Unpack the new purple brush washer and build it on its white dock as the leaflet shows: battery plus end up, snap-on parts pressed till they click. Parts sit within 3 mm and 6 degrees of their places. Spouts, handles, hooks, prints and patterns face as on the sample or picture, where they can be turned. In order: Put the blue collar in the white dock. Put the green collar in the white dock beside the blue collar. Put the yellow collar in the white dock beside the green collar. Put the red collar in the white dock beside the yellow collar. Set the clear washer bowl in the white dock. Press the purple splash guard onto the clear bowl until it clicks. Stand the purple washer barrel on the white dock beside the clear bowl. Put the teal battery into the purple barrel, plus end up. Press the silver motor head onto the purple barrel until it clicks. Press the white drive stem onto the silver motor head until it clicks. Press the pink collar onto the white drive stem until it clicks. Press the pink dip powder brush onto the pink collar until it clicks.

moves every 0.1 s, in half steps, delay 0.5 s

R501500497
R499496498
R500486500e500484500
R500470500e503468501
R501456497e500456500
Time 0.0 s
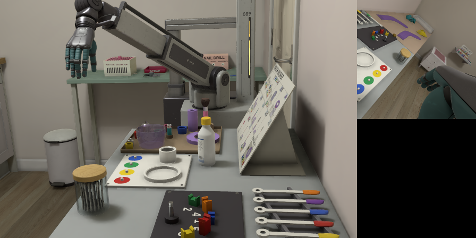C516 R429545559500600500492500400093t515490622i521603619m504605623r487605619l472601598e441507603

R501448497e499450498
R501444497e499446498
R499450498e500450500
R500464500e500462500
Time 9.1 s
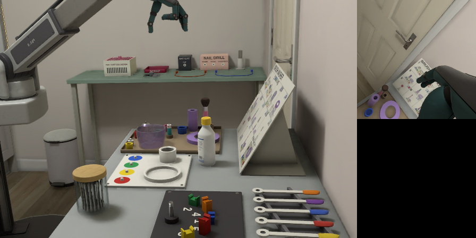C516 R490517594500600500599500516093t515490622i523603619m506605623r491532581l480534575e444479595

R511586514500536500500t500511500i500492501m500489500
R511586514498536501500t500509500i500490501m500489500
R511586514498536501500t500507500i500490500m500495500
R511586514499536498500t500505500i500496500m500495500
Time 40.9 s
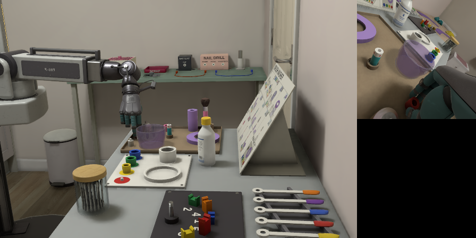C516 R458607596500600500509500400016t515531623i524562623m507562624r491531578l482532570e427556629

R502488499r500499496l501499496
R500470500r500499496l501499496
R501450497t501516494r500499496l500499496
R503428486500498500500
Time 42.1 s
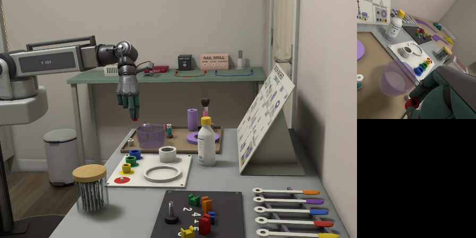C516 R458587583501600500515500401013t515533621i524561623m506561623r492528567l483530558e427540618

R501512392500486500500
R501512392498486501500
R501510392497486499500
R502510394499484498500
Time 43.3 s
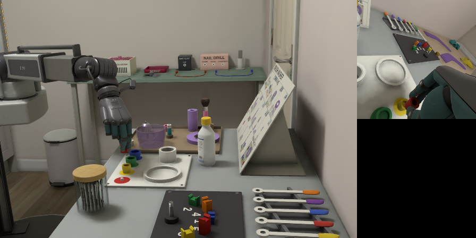C516 R458593514500600500547500412013t515533621i524561623m506561623r492528565l483531557e425544554

R501508502498500501500
hold
hold
hold
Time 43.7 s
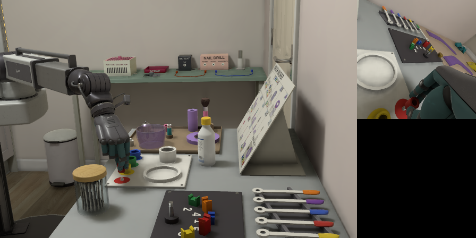C516 R458601502501600501552500414013t515533621i524561623m506561623r492528565l483531557e424552542

hold
hold
R502498503t500515495l501500500
hold
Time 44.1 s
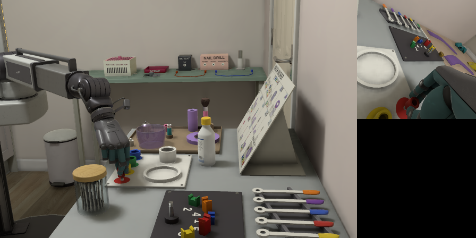C516 R458603502500600500552500414013t515533621i524561623m506561623r492528565l483531557e424553542

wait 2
R502504503499500498500t502516494
R500508504497500495500
R499510503
R501510502
R501512502
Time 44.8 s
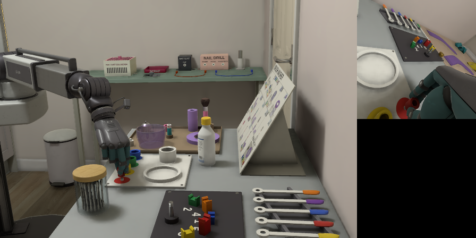C516 R458602502500600500552500414014t514532622i523560622m506561623r492528564l483531556e424553543

R501512502
R501508502
Rt503517494
hold
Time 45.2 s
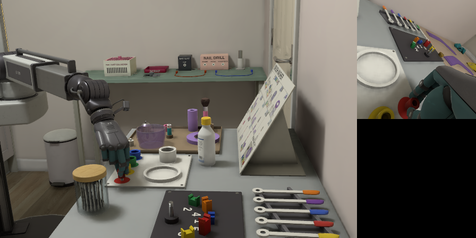C516 R458604502503600499552498414013t514532622i523560622m506561623r492528564l483531556e423555544

hold
R501500502t502508497i499497499m500495498
R501498502t499500500i500499500m500501500r500500499
R501496502t500499500i500501500r500500501
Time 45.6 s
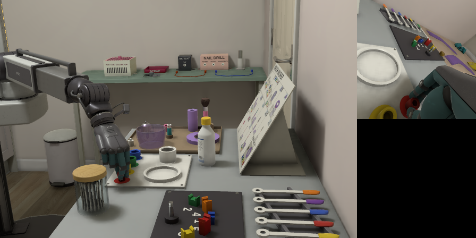C516 R458606502503600499552498414013t514532622i523560622m506561623r492528564l483531556e423556544

R501494502r499500500
R503492501t500500499i500501500m500501500r500500499
R503490501t500499499i500501500r500500499
R501486502t500495499i500506500m500505499r500500501l500500501
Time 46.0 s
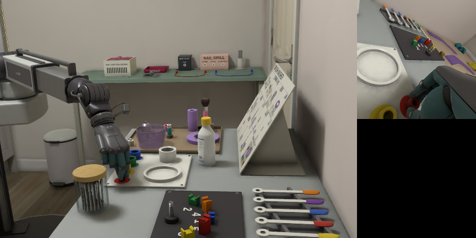C516 R458606502503600499552498414014t514532622i523561623m506561623r492528564l483531556e423556544

R502480503t501492500i500509500m500508499r499501505l499500505
R504466514t501490501i500511500m500511500r499501506l500499507
R508456531t501490501i500511500m500511500l500501509
R515458560t500490500i500511500m500511500r500502505l500501505
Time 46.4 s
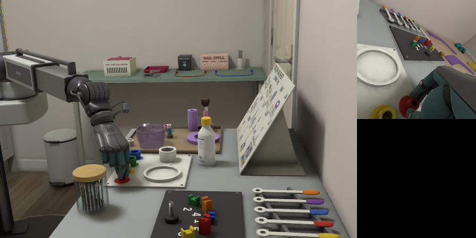C516 R458605502503600499552498414018t514530622i524562623m506563624r492528565l483531556e423555544

R519466585t500489500i500511500m500511500r500502506l500501503
R523476602t500489500i500511500m500511500r500501503l500501502
R524486603501500502500t500488500i500511499m500511500r500501503l500501506
R524490603t500489500i500511499m500511500
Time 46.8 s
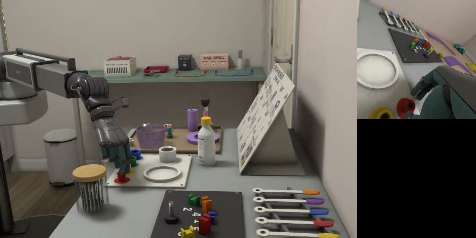C516 R458599504503600499552498414036t515521622i524572623m506573623r491529570l483530562e423549546

R524490603t500489500i500510498m500511500l500501503
R524490603501500502500t500489500i500510498m500511500l500501501
R524490603502500503500t500490500i500509497m500510500
R523490602l500500501
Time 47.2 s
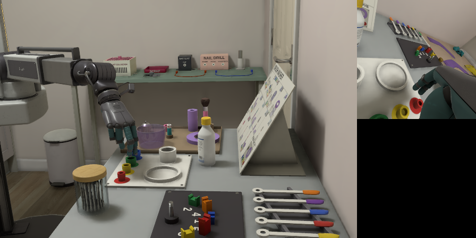C516 R462593522503600498552497414063t515508622i524586623m506586623r491531576l482531566e426545564

R525490601
R524494599503498501500
R521498591
R516506566
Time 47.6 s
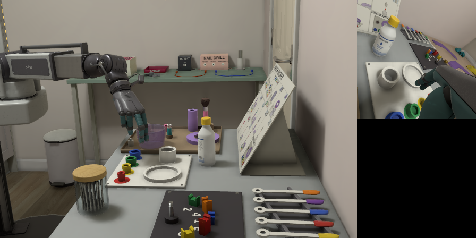C516 R467591544502600499551498414090t515495622i524599621m507600623r492532578l482532570e429543584

R511512538501500502500
R505510518
hold
hold
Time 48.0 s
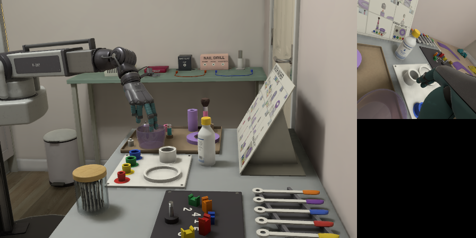C516 R471589566501600500552499414093t514490622i524604619m507605623r492532578l482532570e432542601

hold
R503500501
hold
Rt501497500i500505498m500502499r500500501
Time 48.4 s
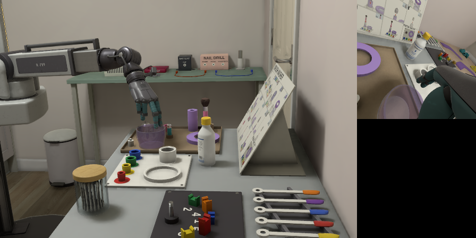C516 R473591573500600500552500414093t514490622i524604619m507605623r492532578l482532570e433543606

Rt500488496i499514492m499510494r498506511l499502506
Rt499480490i498521486m498517489r495538535l494520526
Rt500478485i498521482m498522484r494581530l488558530
Rt500484487m498514488r497590508l486580508
Rt501491491m499511490r501563489l492568485
Rt501494494r502527487l497536479
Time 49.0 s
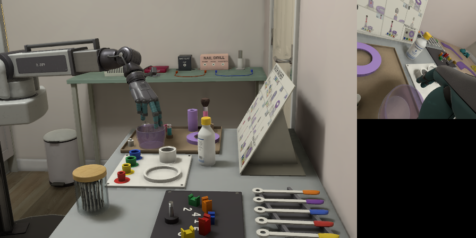C516 R473591573500600500552500414093t515488622i524606618m507606623r491532579l482532570e433543606

Rt500498497r501510493l501513487
Rt500501499i500499501m500497502r500499501l503497503
R502506499t500504502i500495505m500493506r500494505l504492508
R502510499t500508505i500492508m500490509r500490509l503490510
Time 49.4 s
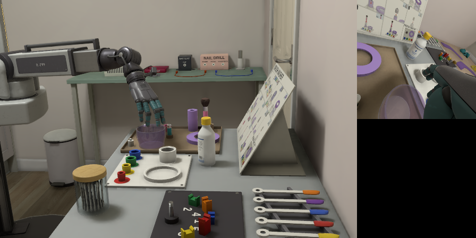C516 R473591573500600500552500414093t514467610i522629600m504628607r486616610l469599599e433543606

R500510500t500508508i500490509m500489509r500489509l501491508
R500512500t500512509i500489509m500489509r500489508l500496503
R502512499t500511507i500489508m500489508r500494504l500497502
R502512499t500511505i500494504m500495503r500495503
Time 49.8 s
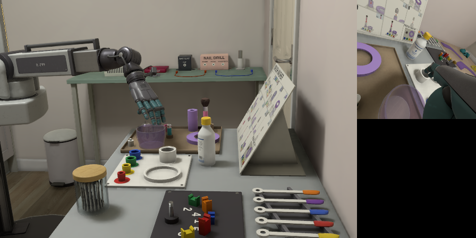C516 R473591573500600500552500414093t515464606i522630600m504630604r487630602l470618585e433543605

R500510500i500494504m500496503r500496503
R500510500t500500501i500498500m500499500
R503510501t500499500i500495502m500496502
R503512501t500496497i500499501m500499500
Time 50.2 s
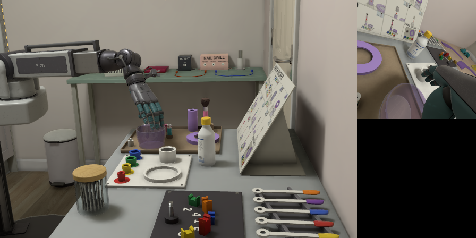C516 R473593573500600500552500414093t515475615i522617611m504617616r488616613l471608594e433545605

R501512502t500501499i500499501
R500510500t500504500i500502499m499500500
R502506499t500511503i500498500m500498501
Rt500501500i500500501m500500501
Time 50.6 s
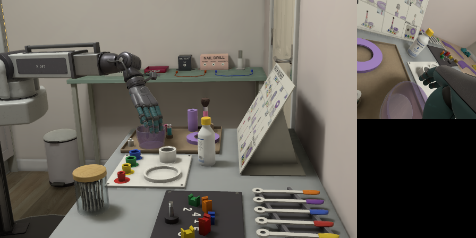C516 R473595573500600500552500414093t515483619i521611615m504612619r488612616l472607594e433547605

Rt500502501i500498501m501500500
R501500502t500496499i500501500m500501499
Rt500498500i500497501m500498501r500497501l500499501
Rt500502502i500495503m500494503r500494503l500495504
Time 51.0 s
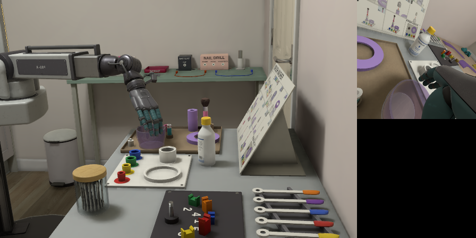C516 R473598573500600500552500414093t515484618i521610615m504611619r488611616l472607594e433549605

Rt500506503i500491504m500491503r500491503l500493505
Rt500510503i500490504m500490502r500489502l500492505
Rt500510501i500491503r500493501l500492504
Rt500496499i500503499m500494500r500495500l500497501
Rt501500500i500501500m500499500l500498501
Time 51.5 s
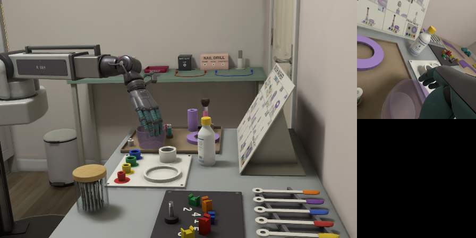C516 R473598573500600500552500414093t515485619i521608617m504609620r488610617l472606595e433549605

Rt500508502i499497501m500498501
Rt500519503i499492502m500497501
Rt500518502m500496500
Rt500520503i500489503m500491500r500499500
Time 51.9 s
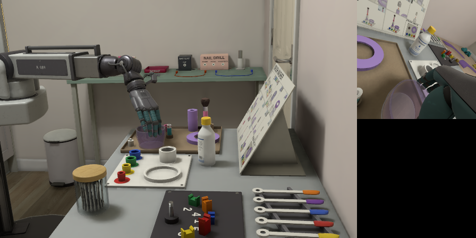C516 R473598573500600500552500414093t515490621i522601620m504600623r488599620l472597601e433549605

R502498499r500497500l501498501
R502490499
R502472496
R504452488
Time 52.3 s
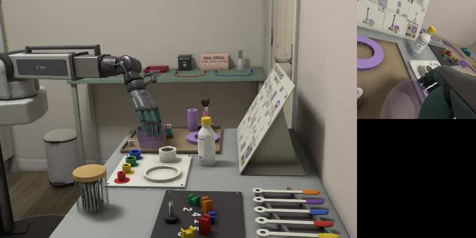C516 R473598573500600500552500414093t515492622i521602620m504600623r488597619l471596601e433549605

R511442457
R515446428
R520462406
R521482396
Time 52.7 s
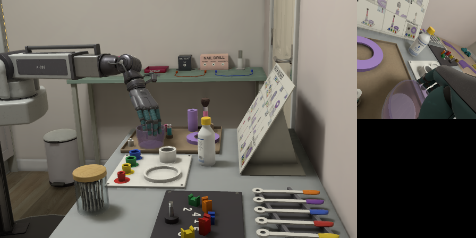C516 R473595572500600500552500414093t515491622i522600620m504598623r488595619l472594602e433546605

R523490392
R522492395
R522494395t499521502i499492502m501493500
R522494395
